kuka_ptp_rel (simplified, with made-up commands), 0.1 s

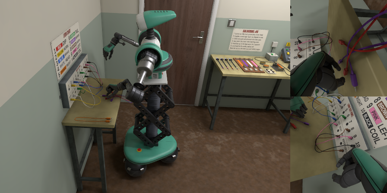R joints 6 56 7 134 68 -80 -17, 404 -245 1010, 17 -12 -98, 64 77 2, 10, tips 15 29 124, 15 64 126, 6 44 74, -10 40 66, -22 39 59. L joints 31 61 -84 135 -26 -57 21, 351 116 830, 68 31 -67, -41 91 1, 10, tips 15 -29 124, 15 -65 126, 6 -44 74, -10 -40 66, -21 -39 60. Torso joints 291. Base. Camera 35 1625 1768, 1 -85 -52, -100 -3 4

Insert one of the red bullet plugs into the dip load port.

R: GRIP(9.9)
L: PTP_REL {A1 -0.31, A2 -0.49, A3 -0.04, A4 -0.94, A5 -0.57, A6 0.38, A7 0.35}
L: GRIP(10.2)
